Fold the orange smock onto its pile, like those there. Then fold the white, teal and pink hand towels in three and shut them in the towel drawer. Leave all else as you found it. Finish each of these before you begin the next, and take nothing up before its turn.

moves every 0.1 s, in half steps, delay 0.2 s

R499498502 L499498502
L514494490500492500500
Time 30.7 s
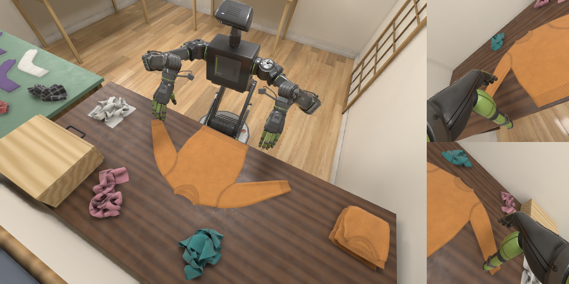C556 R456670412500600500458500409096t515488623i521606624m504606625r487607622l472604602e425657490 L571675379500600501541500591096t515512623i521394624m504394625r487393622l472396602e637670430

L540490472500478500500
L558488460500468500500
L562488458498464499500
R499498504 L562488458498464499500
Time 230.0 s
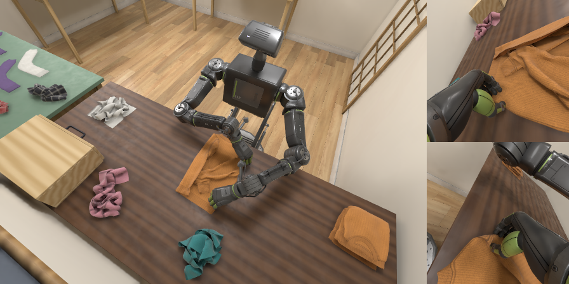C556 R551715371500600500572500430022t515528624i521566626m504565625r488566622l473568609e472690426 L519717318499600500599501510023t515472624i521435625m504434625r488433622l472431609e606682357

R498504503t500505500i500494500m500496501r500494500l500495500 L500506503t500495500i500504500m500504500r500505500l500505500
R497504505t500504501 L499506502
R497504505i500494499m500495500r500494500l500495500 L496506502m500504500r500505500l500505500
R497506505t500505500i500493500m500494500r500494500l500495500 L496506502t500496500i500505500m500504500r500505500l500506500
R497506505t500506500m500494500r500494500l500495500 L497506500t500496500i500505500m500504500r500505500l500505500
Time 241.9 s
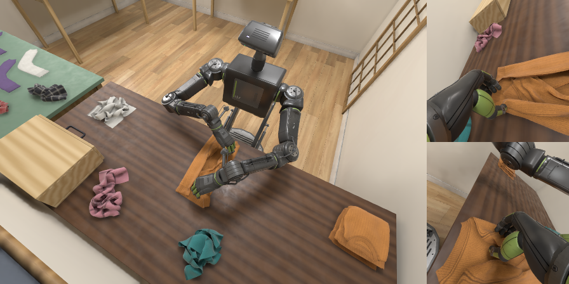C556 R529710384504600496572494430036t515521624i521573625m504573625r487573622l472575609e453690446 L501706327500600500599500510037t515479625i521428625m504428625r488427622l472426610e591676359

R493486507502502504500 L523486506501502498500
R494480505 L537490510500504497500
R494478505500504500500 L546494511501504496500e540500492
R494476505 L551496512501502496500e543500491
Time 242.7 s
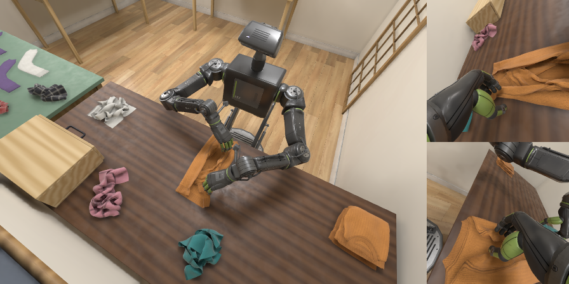C556 R525702386502600498569497428036t515521624i521573625m504573625r487573622l472575609e451685446 L517703330504600500600496506037t515479625i521428625m504428625r488427622l472426610e605676356

L531496508501502496500
R500494503
hold
hold
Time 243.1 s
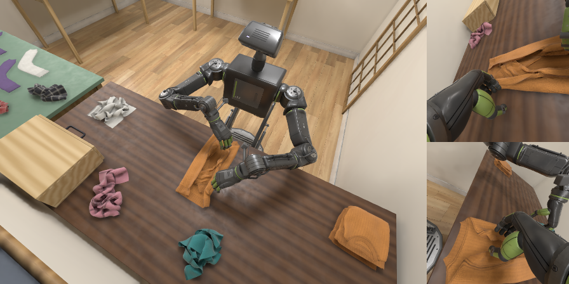C556 R524699387502600498568497427036t515521624i521573625m504573625r487573622l472575609e451684446 L524702332507600500600493505037t515479625i521428625m504428625r488427622l472426610e611676356

R488488513502512501500 L498510503
R474478526503522502500 L495520504
R467476533502526504500 L494524505
R468476531500528503500 L494522505
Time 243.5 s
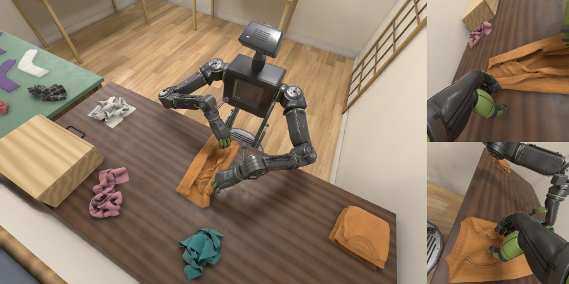C556 R523698388502600498564498423036t515521624i521573625m504573625r487573622l472575609e450683446 L523704332507600500600493505037t515479625i521428625m504428625r488427622l472426610e610676356

R469476529502528501500 L493522507
R470478528503526502500 L490518507
R471482526503524502500 L486512510
R474486523502524501500 L482504512
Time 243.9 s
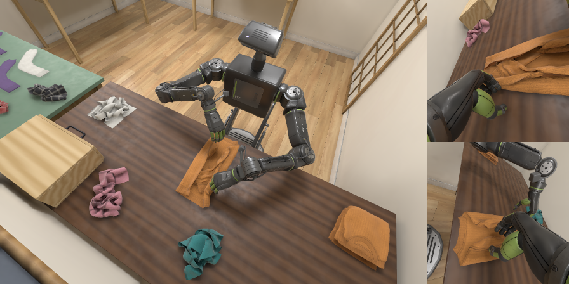C556 R515693395500600500545500411036t515521624i521573625m504573625r487573622l472575609e445678453 L521710333507600500600493505037t515479625i521428625m504428625r488427622l472426610e610680357

R475490521500522500500 L481500513
R476490520500522500500 L478496514
R477490518500524500500 L477496515
R481492516500522500500 L478496514
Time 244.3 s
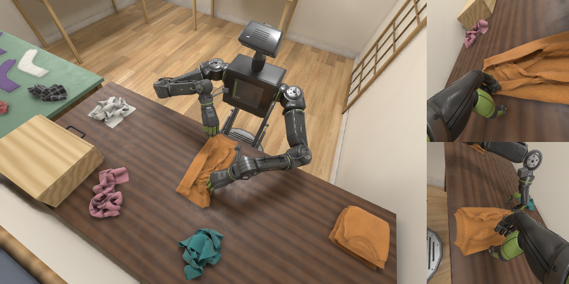C556 R509691399500600500531500405036t515521624i521573625m504573625r487573622l472575609e443676457 L517711335507600500600493505037t515479625i521428625m504428625r488427622l472426610e607680357

R487494511 L480494515
R495496507500504500500 L481492513
L481494513
L482494512
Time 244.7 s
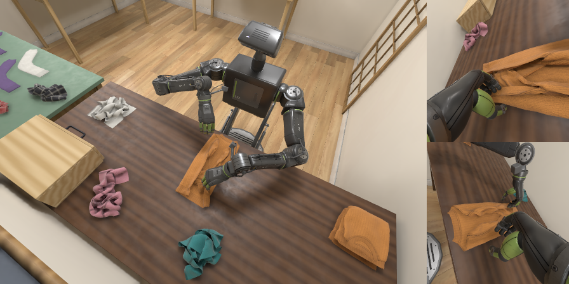C556 R506689402500600500519500402036t515521624i521573625m504573625r487573622l472575609e441674461 L512710338507600500600493505037t515479625i521428625m504428625r488427622l472426610e602680357

L482492512
L481492513
L482490512
L485484507
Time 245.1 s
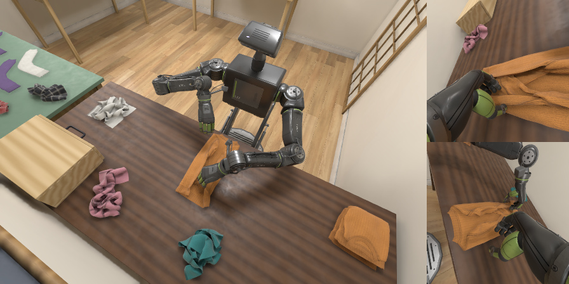C556 R506689402500600500518500402036t515521624i521573625m504573625r487573622l472575609e441674461 L508709340507600500600493505037t515479625i521428625m504428625r488427622l472426610e599679357

L489472502
L495464497
L497458493
R502498501 L499456492
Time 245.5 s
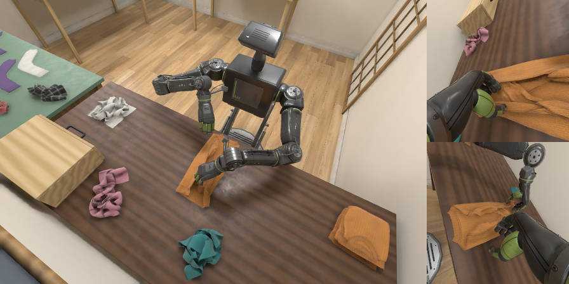C556 R506689402500600500518500402036t515521624i521573625m504573625r487573622l472575609e441674461 L505704341507600500600493505037t515479625i521428625m504428625r488427622l472426610e595676358

L501470496
hold
hold
hold
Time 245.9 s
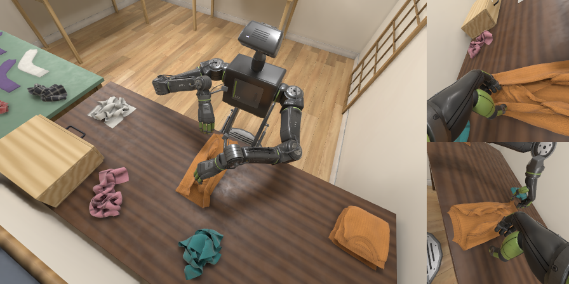C556 R506689402500600500518500402036t515521624i521573625m504573625r487573622l472575609e441674461 L504698340507600500600493505037t515479625i521428625m504428625r488427622l472426610e593673358

hold
L503498500
hold
L503498500
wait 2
R477498471499496502500t500504500i500496500m500496500r500496500l500496500 L507496487499498502500t500496500i500504500m500504500r500504500l500503500
R451500441500494503500t500509499m500498500 L510494473499494504500t501490498i500504499m500502499
R441502428502494501500t500503500m500496500r500496500 L512492467499494504500t500496500i500503500m500504500
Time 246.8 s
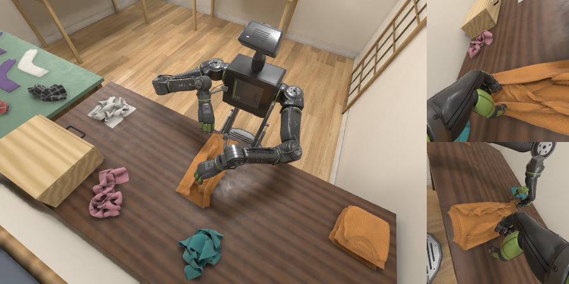C556 R505689402500600500519500402036t515521624i521572625m504573625r487573622l472575609e441674461 L504698339507600500600493505036t515479625i521428625m504428625r488427622l472426610e593673358

R441502428500492500500t501511498i500494499m500497499 L512492467499494504500t501489498i500505499m500502500e508488496
R442500429497492500500t500498500i501500500m501500500 L510490468499492504500t500502501i500500501e510488497
R444500430497494500500t500509498i500495499m500498499 L512490469499492504500t500492499i500504500m500501500e504496498
R447502430499494502500t499495501i500502501m500500501 L509494470499494504500t499505501i500498501m500500501e500502500
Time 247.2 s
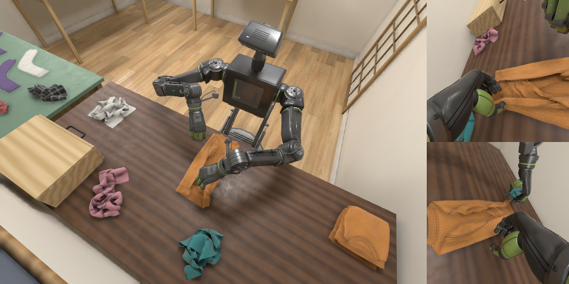C556 R494690388500600501523501403026t515528624i521568625m504569625r487569622l472571609e441676461 L506697333504600500600496509026t515472624i521432625m504431625r488431622l472429610e595672357

R452506429499494502500 L508500471499494504500e504504501
R465512428499494502500 L500504476e496500502
R478516428497494500500 L497508480
R488520427497494500500 L492512484
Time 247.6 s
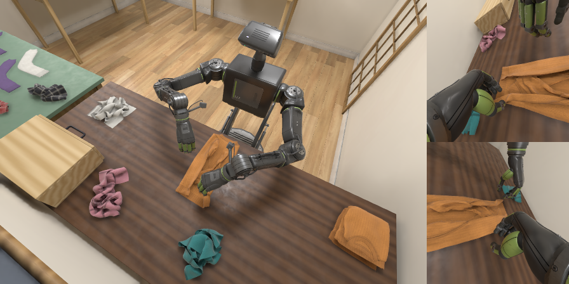C556 R482691372499600501528501404024t515529624i521567625m504568625r487569622l472571609e444676455 L508696326501600500599499514024t515471624i521433625m504432626r488431622l472429610e596672357

R491524427499494502500 L489516485
R494524427499494502500 L487516483
R494522427 L489514485
R494522427498496499500 L489514485499500502500
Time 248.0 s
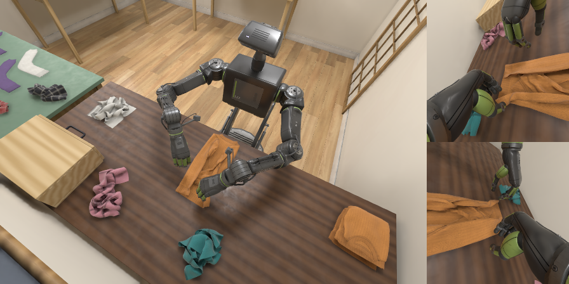C556 R478696356499600501533501406027t515526624i521568626m504568626r487569622l472571609e449677445 L506700322501600500599499515027t515474624i521432626m504432626r488431622l472429610e593672358

R494524429498494499500 L489516485
R495524435499494502500 L489518487
R495522442499496502500 L493518490
R499522460 L495520494
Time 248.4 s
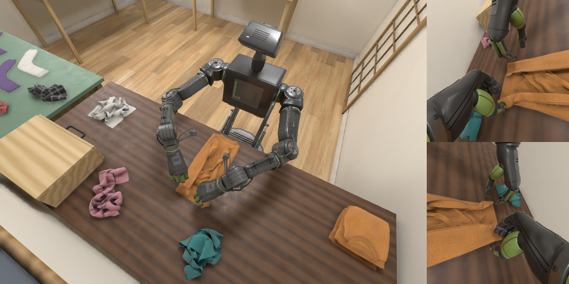C556 R476702340500600501537501407027t515526624i521568626m504568626r487569622l472571609e459676433 L503703318500600500599500515027t515474624i521432626m504432626r488431622l472429610e588672359

R501522478497498500500 L497522498
R500524493 L499522502
R503524500 L498524503
R504526501 L498526503
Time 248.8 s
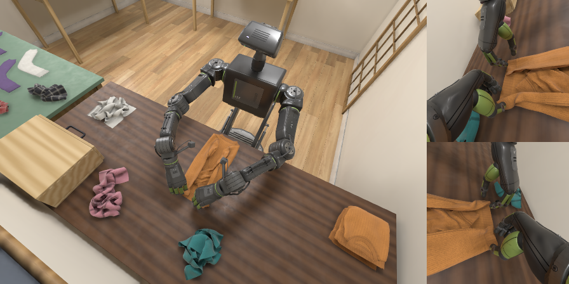C556 R475707331499600501539501408027t515526624i521568626m504568626r487569622l472571609e467675425 L502708316500600500599500515027t515474624i521432626m504432626r488431622l472429610e586673360

R503524502 L500524503
R503514502 L502514504
hold
R500498503
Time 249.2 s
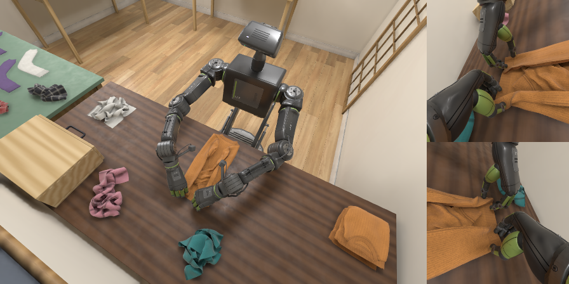C556 R475713330499600500539500408027t515526624i521568626m504568626r487569622l472571609e468678425 L501714316500600500599500515027t515474624i521432626m504432626r488431622l472429610e586677360

hold
Rt500499501
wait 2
Rt501499500 L499496502
hold
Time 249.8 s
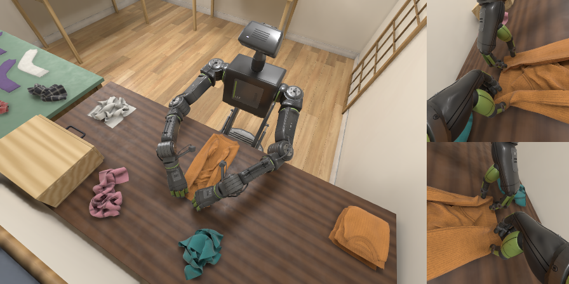C556 R475714330499600500539500408028t515525625i521568626m504568626r487569622l472571609e468678426 L501715316500600500599500515027t515474624i521432626m504432626r488431622l472429610e586677360

L500496503
hold
hold
R502500501 L502500501
R502502501t500501500 L502502501
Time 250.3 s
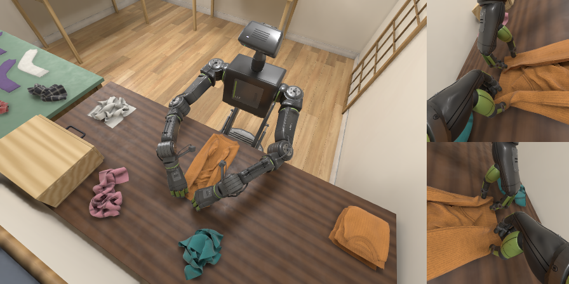C556 R475714330499600500539500408029t515524625i521568626m504568626r487569622l472571609e468678426 L501714316500600500599500515027t515474624i521432626m504432626r488431622l472429610e586677360

R500504503t500501499 L500504503
R500504503 L500504503
R500504503 L500504503
R500506503 L500506503
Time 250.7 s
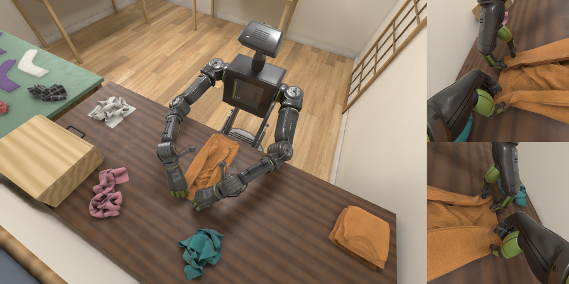C556 R475715330499600500539500408028t516525624i521568626m504568626r487569622l472571609e468678426 L501715316500600500599500515027t515474624i521432626m504432626r488431622l472429610e586677360

Rt499500500 L500506503
R500506503m500501500 L502506501
L502506501
Ri500501500 L502506501t501501500
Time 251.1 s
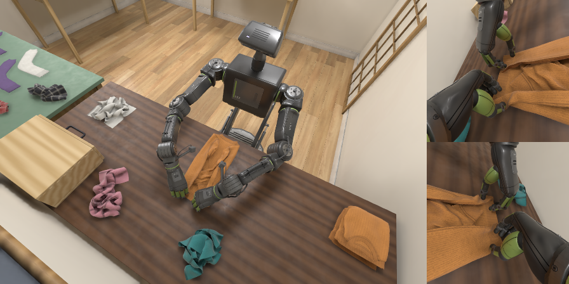C556 R476715330499600499539500408027t515525624i521568626m504568625r487569622l472571609e468679426 L501717316500600499599500515027t515474624i521432626m504432626r488431622l472429610e586678361

hold
Rt500500501
Lm500499499
hold
Rm501501501 Li500499500
hold
Rt500499500i500501500 Lm500500501
Rt500506500i500495500m500495500r500495500l500495500 Lt500496500i500504500m500503501r500506500l500505500
L502506501
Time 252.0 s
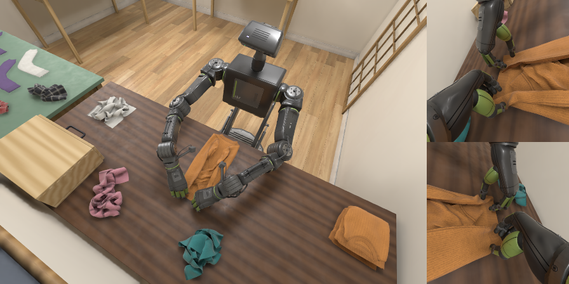C556 R476715330499600499539500408027t515526625i521568625m505568625r487569622l472571609e468679426 L501717316500600499599500515028t515474624i521432625m504431624r488431622l472429610e585678361

R500506503r500495500l500495500 Lt500496500i500505500m500505500r500506500l500506500
Rt500506500i500494500m500495500r500495500l501494500 L503508502t500496500i500505500m500505500r500506500l500506500
Rt500506500r500495500l501494500 Lt500496500i500505500m500505500r500506500l500506500
Rt500506499i500494499m500495500r500495500l500494500 Lt500496500i500506500m500505500r500506500l500506500
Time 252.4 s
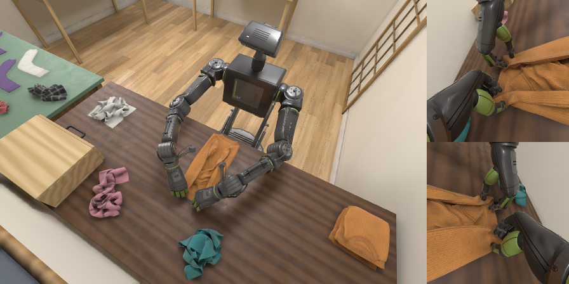C556 R476715330499600499539500408018t515531625i521564626m504563625r487563622l472565609e468679425 L501717316500600499599501515020t515471624i521436626m504436625r488438622l472435610e585678361

Rt500507499i500493499m500495500r500495500l500495500 Lt500496500i500506500m500505500r500506500l501507499
Rt500507499m500495500r500495500l500495500 Lt500496500i500507499m500505500r500506500l501507499
R500508503t500505500i500495500m500495500r500495500l500494500 L504508501t500495500i500508499m500505500r500506500l500506500
Rt500505500i500495500m500495500r500494500l500494500 L504508501t500495500i500503499m500505500r500506499l500505500
